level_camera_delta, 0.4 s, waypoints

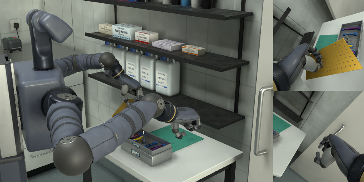R 161 567 1185, 27 94 21, 75 -34 56, 6, tips 18 32 106, 18 62 108, 7 43 74, -10 40 66, -21 39 59. L -31 627 1635, 1 100 4, -100 0 8, 17, tips 15 -30 124, 23 -61 125, 7 -63 125, -10 -42 56, -22 -41 51. Camera 1589, -1 33 94, 100 2 0

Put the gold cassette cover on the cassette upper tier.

R500500500500500500501t500500500i500500500m500500500r500500500l500500500 L514479424500453500485t502478493i499510497m499511496r499499499l500499499
